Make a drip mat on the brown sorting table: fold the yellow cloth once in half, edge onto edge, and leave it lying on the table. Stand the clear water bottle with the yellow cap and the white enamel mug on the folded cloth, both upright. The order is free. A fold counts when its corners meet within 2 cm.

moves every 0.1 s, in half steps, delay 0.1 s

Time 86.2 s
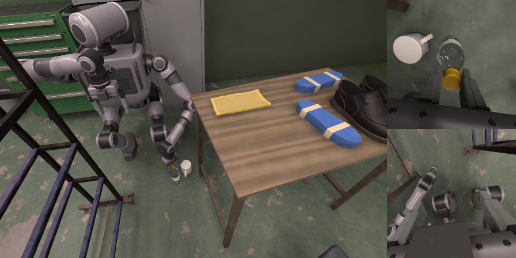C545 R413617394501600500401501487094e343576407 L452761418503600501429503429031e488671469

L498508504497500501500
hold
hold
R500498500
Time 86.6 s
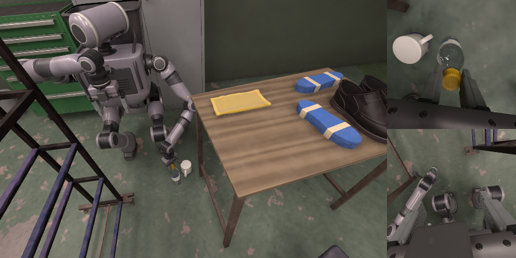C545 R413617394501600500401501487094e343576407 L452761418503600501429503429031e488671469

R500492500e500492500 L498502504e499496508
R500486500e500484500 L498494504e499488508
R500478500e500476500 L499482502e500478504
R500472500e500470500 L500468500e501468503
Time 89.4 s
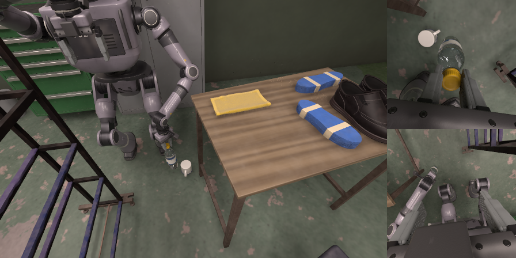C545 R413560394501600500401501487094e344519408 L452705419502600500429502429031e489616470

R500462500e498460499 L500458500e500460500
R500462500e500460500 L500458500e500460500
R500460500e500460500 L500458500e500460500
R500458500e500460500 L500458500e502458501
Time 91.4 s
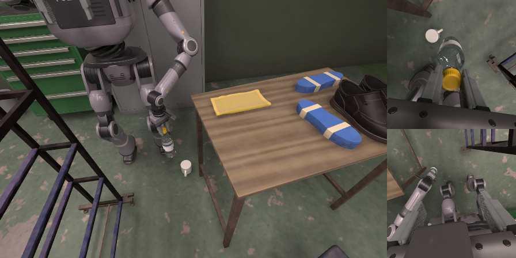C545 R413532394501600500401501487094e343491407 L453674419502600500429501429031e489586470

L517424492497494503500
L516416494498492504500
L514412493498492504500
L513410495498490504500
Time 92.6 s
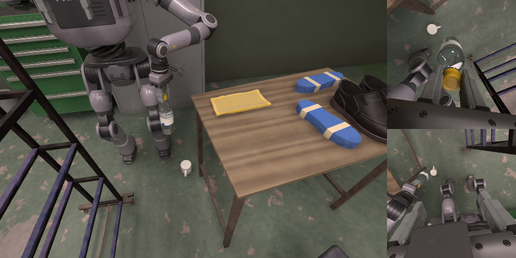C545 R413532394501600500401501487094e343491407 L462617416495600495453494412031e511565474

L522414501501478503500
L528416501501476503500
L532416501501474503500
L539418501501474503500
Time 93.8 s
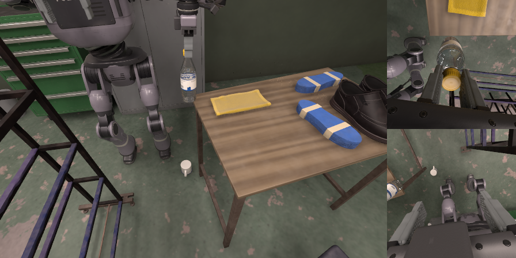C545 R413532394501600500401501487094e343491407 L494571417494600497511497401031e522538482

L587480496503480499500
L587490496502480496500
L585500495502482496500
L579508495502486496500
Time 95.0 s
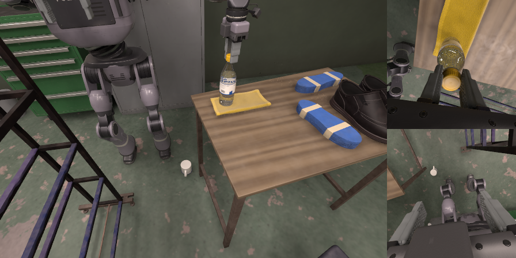C545 R413532394501600500401501487094e343491407 L531579415497600499535500406031e523534486

hold
hold
L498500499500500500540
L498500499500500500540
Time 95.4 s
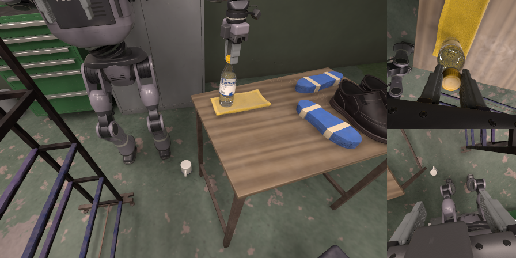C545 R413532394501600500401501487094e343491407 L531579415497600499535500406031e523534486

L499498502500500500540
L499498502500500500540
L500500500500500500524
hold
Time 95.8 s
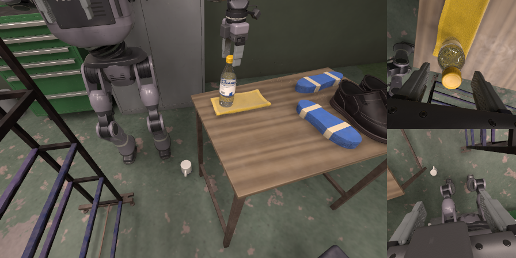C545 R413532394501600500401501487094e343491407 L531579415498600499535500406071e523534486

hold
hold
L498498499
L486484498
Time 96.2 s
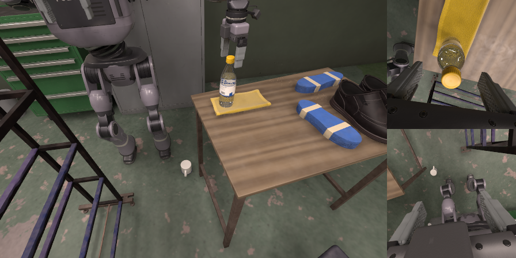C545 R413532394501600500401501487094e343491407 L531579415497600499535500406094e523534486

L469474495502502501500
L445498491
L424532489503502499500
L419556491504500500500
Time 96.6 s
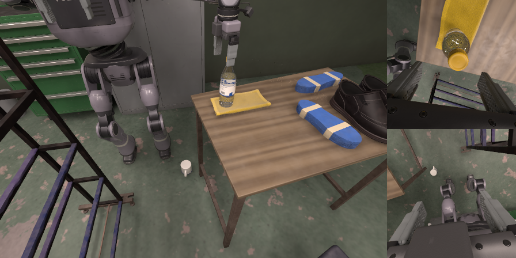C545 R413532394501600500401501487094e343491407 L522577413497600500534501406094e523535485

L421568492502496501500
L426574494502494501500
L432574497500492500500
L434578497500490500500
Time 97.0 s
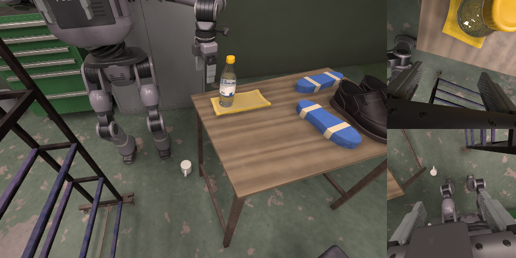C545 R413532394501600500401501487094e343491407 L503595411498600501537502407094e520546481

L436580501500488500500
L438582502500488500500
L440580502500486500500
L439584504498484499500
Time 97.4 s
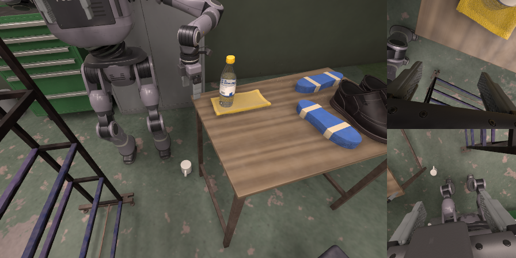C545 R413532394501600500401501487094e343491407 L491611412498600501545502411094e517554479

L443584506498482499500
L446586509498480499500e465558500
L448586510498478499500
L450586511498476499500
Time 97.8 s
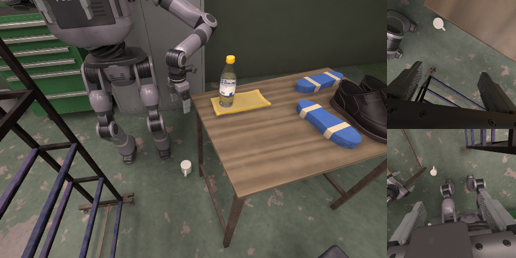C545 R413532394501600500401501487094e343491407 L477632413499600500559500420094e509569478

L450588511498476499500
L451590513496474500500
L454586515496472500500
L456584516496472500500
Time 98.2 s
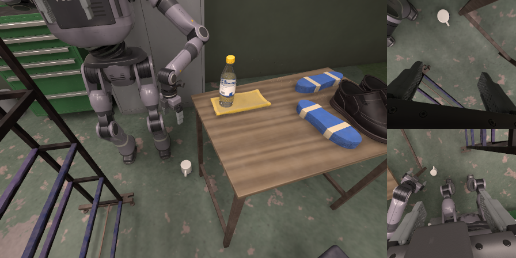C545 R413532394501600500401501487094e343491407 L466652416500600497574499433094e499580480

L461580516496474500500
L468568514496476500500
L476552511497480501500
L486530507
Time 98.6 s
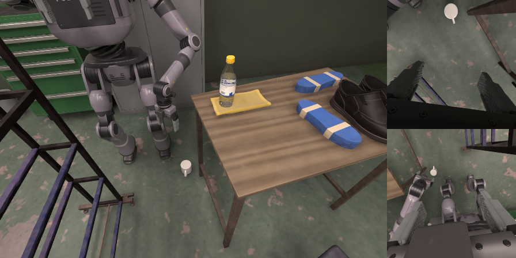C545 R413532394501600500401501487094e343491407 L458668419500600495585497448094e490587482

L497508501498498499500
hold
L500500500500500500500
hold
R500502500 L500504500
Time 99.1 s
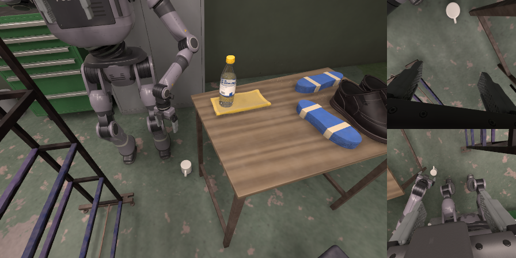C545 R413532394501600500401501487094e343491407 L458669419500600494586497449094e489588482

R500510500e500510500 L500510500e500510500
R500518500e500520500 L500516500e502520501
R500526500e500526500 L500524500e502528501
R500530500e500532500 L500532500e502532501
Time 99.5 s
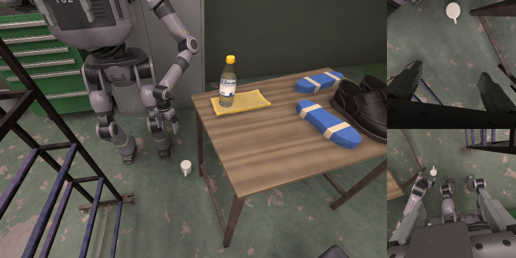C545 R413535394501600500401501487094e343494407 L458672419500600494586497449094e489591482

R500538500e500538500 L500538500e500538500
R500544500e498542499 L500544500e498542499
R500550500e499544497 L500550500e496544500
R500548500e499544497 L500548500e496542498
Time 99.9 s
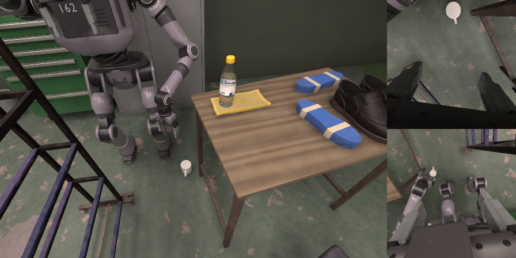C545 R413543394501600500401501487094e343501407 L458680419500600494586497449094e489598482

R500542500e500540500 L500540500e500540500
R500540500e500540500 L500540500e500540500
R500540500e500540500 L500540500e500540500
R500542500e500540500 L500542500e500540500
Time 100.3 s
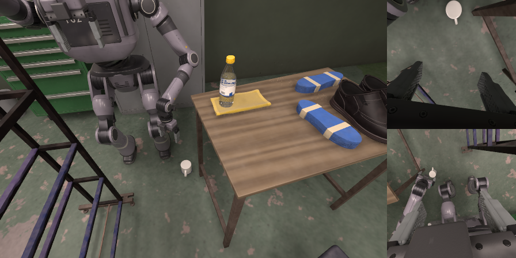C545 R413553394501600500401501487094e343510407 L458690419500600494586497449094e489607482

R500538500e500538500 L500538500e502538501
R500538500e500540500 L500538500e500540500
R500538500e500540500 L500538500e500540500
R500538500e500538500 L500538500e502538501
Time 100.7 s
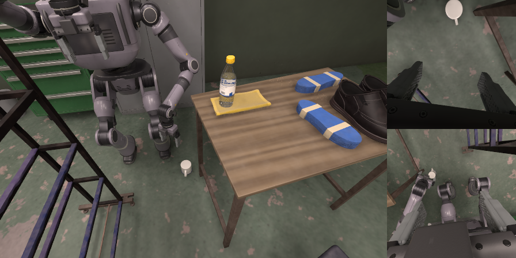C545 R413563394501600500401501487094e343522407 L458700419500600494586497449094e489619482

R500540500e500540500 L500540500e500540500
R500540500e500542500 L500540500e500542500
R500542500e500542500 L500542500e500542500
R500540500e500540500 L502540501e500540500
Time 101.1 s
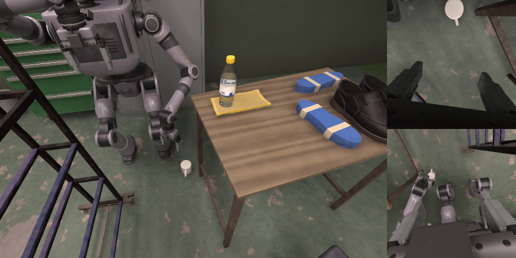C545 R413572394501600500401501487094e343531407 L458709419500600494586497449094e489628482

R500540500e500540500 L500540500e500540500
R500538500e500538500 L500538500e500540500
R500540500e500540500 L500540500e500540500
R500540500e500540500 L500540500e500540500
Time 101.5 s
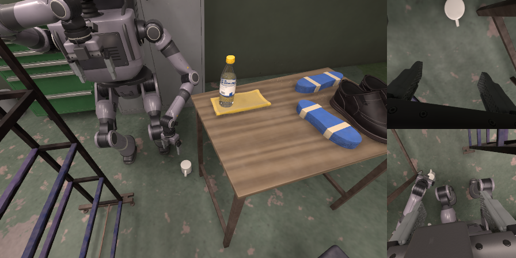C545 R413580394501600500401501487094e343537407 L458717419500600494586497449094e489634482

R500538500e500540500 L500538500e500540500
R500540500e500540500 L500540500e500540500
R500542500e500540500 L500542500e500540500
R500542500e500540500 L500542500e500540500
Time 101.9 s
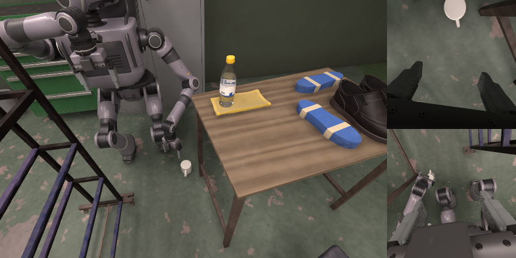C545 R413590394501600500401501487094e343549407 L458727419500600494586497449094e489646482

R500538500e500538500 L500536500e502540501
R500540500e500540500 L500538500e500540500
R500538500e500540500 L500540500e500540500
R500540500e500540500 L500542500e500540500
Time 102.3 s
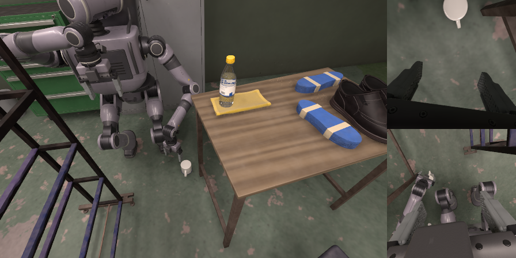C545 R413599394501600500401501487094e343557407 L458736419500600494586497449094e489654482

R500540500e500540500 L500540500e500540500
R500540500e500540500 L500538500e500540500
R500540500e500542500 L500540500e500540500
R500538500e500540500 L500538500e500540500
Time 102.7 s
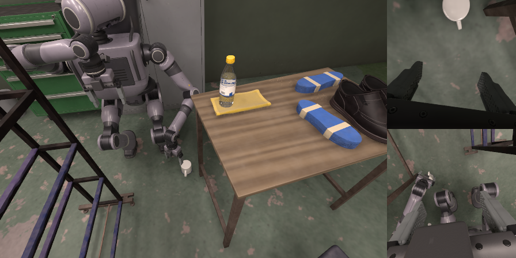C545 R413607394501600500401501487094e343564407 L458743419500600494586497449094e489661482

R500534500e501538503 L500536500e502538501
R500530500e501536503 L500532500e504538502
R500524500e501530503 L500524500e504532502
R500516500e501518503 L500516500e502520501
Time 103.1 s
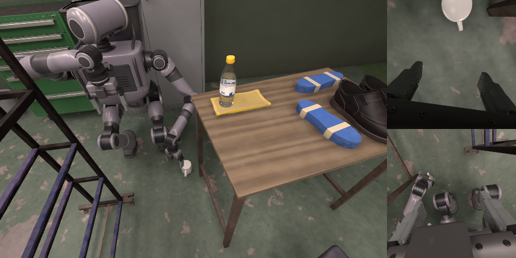C545 R413615394501600500401501487094e343573407 L458752419500600494586497449094e489670482

R500510500e500508500 L500510500e500510500
hold
hold
L518522510502490501500
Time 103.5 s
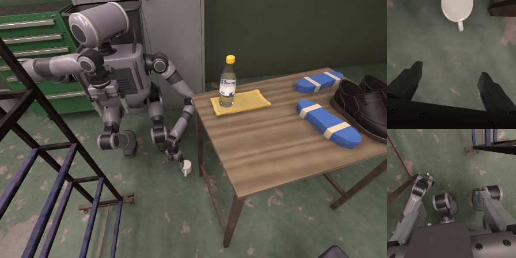C545 R413617394501600500401501487094e343575407 L458754419500600494586497449094e489673482

L536542522506478502500
L542550538506476501500
L542552549506478501500
L536552557504484500500
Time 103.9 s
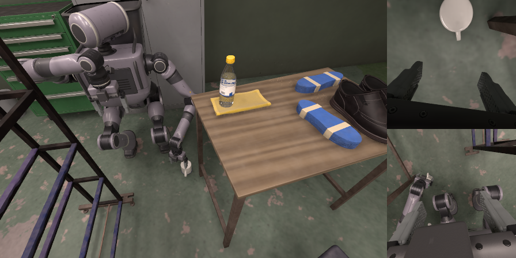C545 R413617394501600500401501487094e343575407 L464761424500600497592499460094e489673485

L529552563502488501500
L519550561502492501500
L511548555
L505544539500498500500
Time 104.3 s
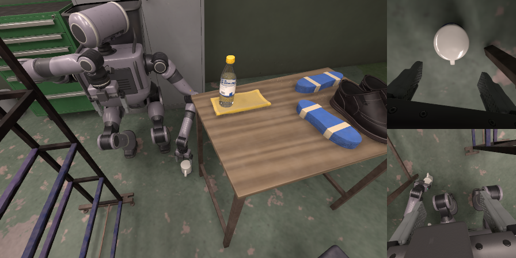C545 R413617394501600500401501487094e343575407 L471774439499600500595501470094e488673493

L503538523
L500522509
hold
L501500498
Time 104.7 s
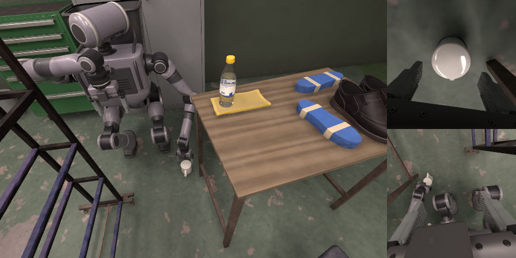C545 R413617394501600500401501487094e343575407 L472780444499600500596501470094e486674493

hold
hold
hold
L500514500
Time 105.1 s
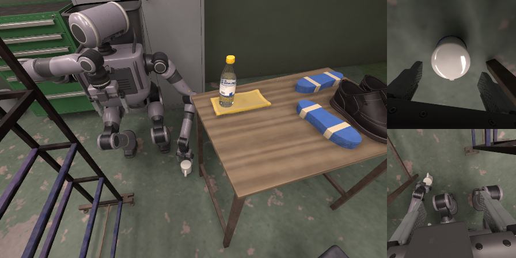C545 R413617394501600500401501487094e343575407 L472780443499600500595501470094e486674493

L499528502
L499534502
L501536503
L499536502
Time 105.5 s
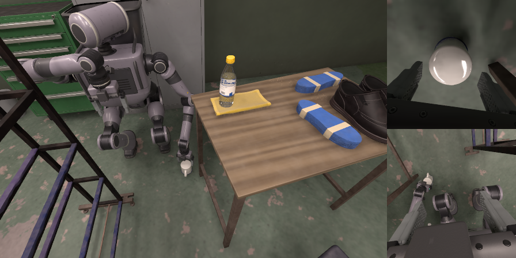C545 R413617394501600500401501487094e343575407 L472786444499600500595501470094e483676490

L499536502
L500536500
L500534500
L500530500
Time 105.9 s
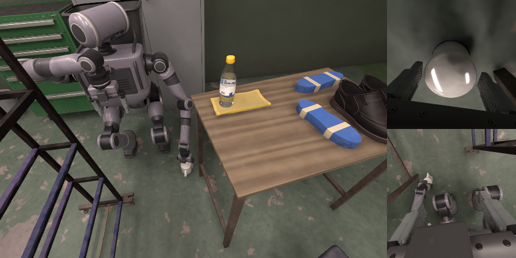C545 R413617394501600500401501487094e343575407 L472795444499600500595501470094e475680483

L500524500
L501512498
L500504500
hold
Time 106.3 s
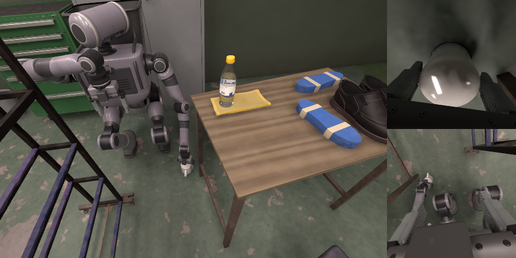C545 R413617394501600500401501487094e343575407 L472799444499600500595501470094e472681479

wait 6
L500500500500500500460
L500500500500500500460
L500500500500500500460
L500500500500500500460
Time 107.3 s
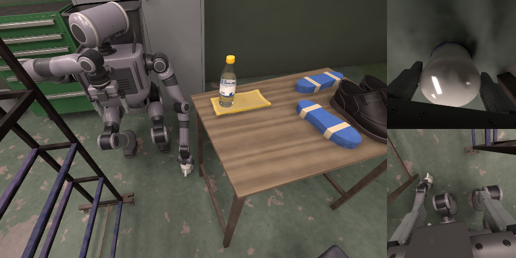C545 R413617394501600500401501487094e343575407 L471799444499600500595501470082e472681479

L500500500500500500490
L500500500500500500490
L502492501501500498490
L503476503
L511458509499500497500
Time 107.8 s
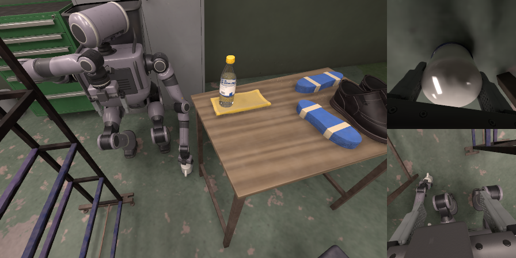C545 R413617394501600500401501487094e343575407 L472798444500600500595500470082e473681480

L524444521498500495500
L536438533496500494500
L544440539496500494500
L549444543496498494500
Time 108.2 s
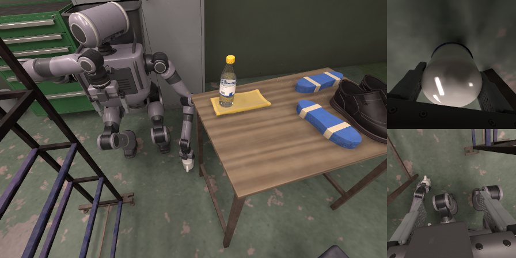C545 R413617394501600500401501487094e343575407 L478785450504600498595495470082e488673497

L551448544
L553448545499498497500
L553448545500498500500
L550450541501498503500
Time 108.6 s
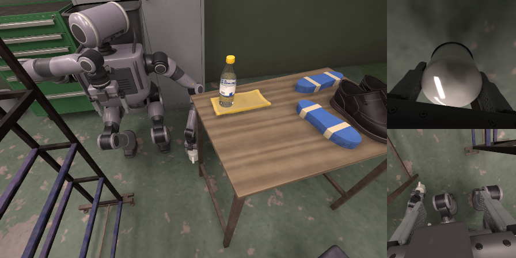C545 R413617394501600500401501487094e343575407 L489773460507600497596492472082e500661507

L547452538501496503500
L542454534501496503500
L536460528503498503500
L524472519
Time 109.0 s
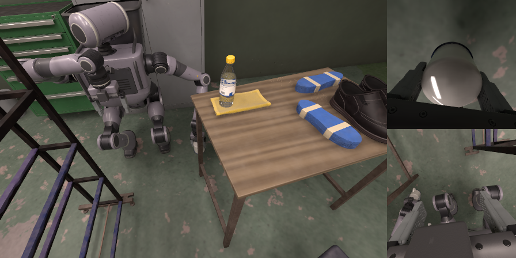C545 R413617394501600500401501487094e343575407 L498763467505600498596494474082e507651510

L511488509501500503500
hold
hold
hold
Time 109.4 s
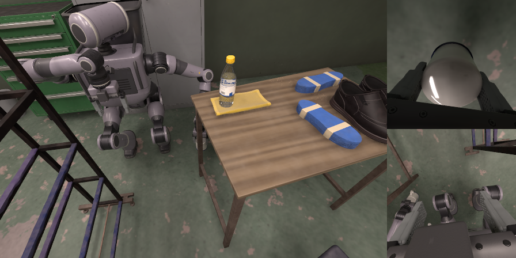C545 R413617394501600500401501487094e343575407 L501760470503600499597496474082e511645510

R500498500 L500498500
R500490500e500492500 L500490500e503488497
R499480502e500480500 L500480500e502478496
R499472502e500470500 L501470498e501470498
R500464500e500464500 L500462500e503462499
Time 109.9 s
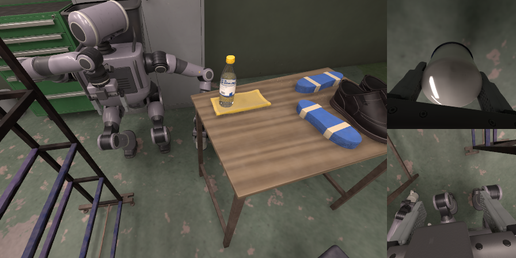C545 R413614394501600500401501487094e343571407 L501757470503600499597496474082e511641509

R500454500e502460501 L502454501e504454500
R500452500e502458501 L501452503e504452500
R500456500e502458501 L500454500e502454501
R500460500e500458500 L498458499e500460500
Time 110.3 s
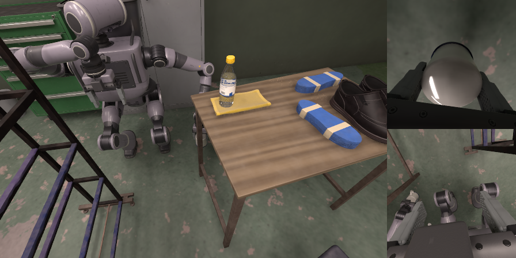C545 R413604394501600500401501487094e343562407 L502747470503600499597496474082e512631509

R500460500e500458500 L498460499e500460500
R500460500e500460500 L500460500e500460500
R500460500e500460500 L500458500e500460500
R500462500e500460500 L500460500e500460500
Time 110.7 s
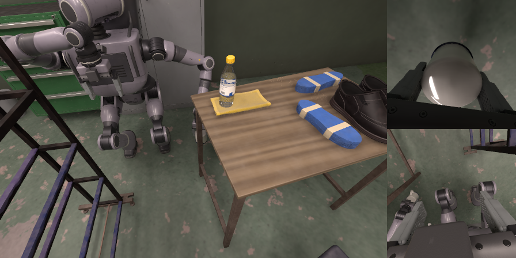C545 R413596394501600500401501487094e343555408 L501739470503600499597496474082e512624509

R500460500e500460500 L500460500e500460500
R500460500e500462500 L500462500e500462500
R500464500e500464500 L500464500e500464500
R500466500e500464500 L500464500e500464500
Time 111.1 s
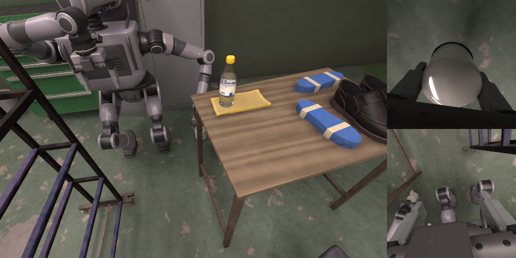C545 R413586394501600500401501487094e343544408 L501729470503600499597496474082e512613509

R500462500e500462500 L500460500e500462500
R500460500e500460500 L500458500e500458500
R500460500e500460500 L500460500e500460500
R500464500e500462500 L501462498e500462500
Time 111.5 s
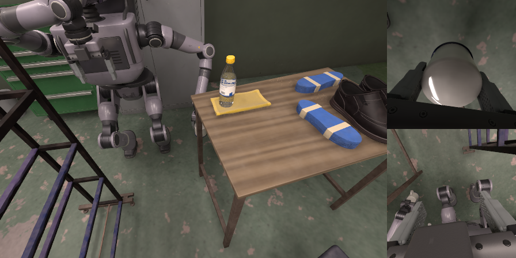C545 R413578394501600500401501487094e343538408 L501721470503600499597496474082e512606509

R500464500e500464500 L500464500e500464500
R500462500e500464500 L500462500e500462500
R500464500e500464500 L500462500e500462500
R500464500e500462500 L500462500e500462500
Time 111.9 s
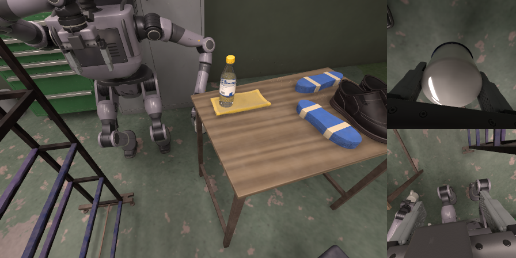C545 R413569394501600500401501487094e344527408 L501712470503600499597496474082e512596509

R500464500e498464499 L500464500e498464499
R500468500e499464497 L500468500e496468500
R498480499e497470497 L500478500e494476499
R498490499 L500488500
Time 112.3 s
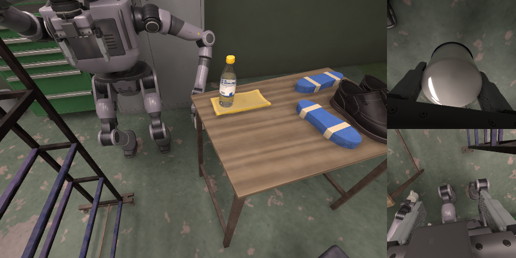C545 R413561394501600500401501487094e343520407 L501705470503600499597496474082e511589509

R500496500 L500496500
hold
hold
hold
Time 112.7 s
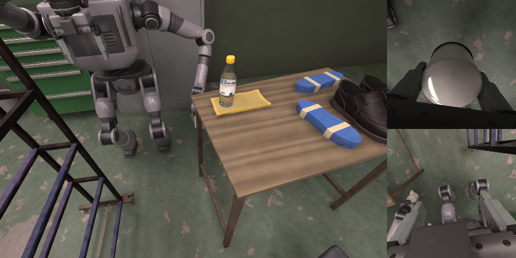C545 R413561394501600500401501487094e343519407 L501704470503600499597496474082e511589509

hold
Le493504510
Le479514528
Le467524540
